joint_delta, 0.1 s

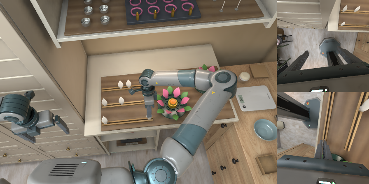R joints 103 58 -117 120 -75 79 -24, 428 -312 65, -32 6 -95, 93 -16 -32, 4. L joints 117 37 -78 137 -54 93 -77, 344 139 322, 0 0 -100, 0 -100 0, 128. Torso joints 720. Base. Camera -17 -174 1120, 50 -10 -86, -26 -97 -4

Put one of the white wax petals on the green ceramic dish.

R535504501507528520501502 L501500501499501501500500 T499 B500500500
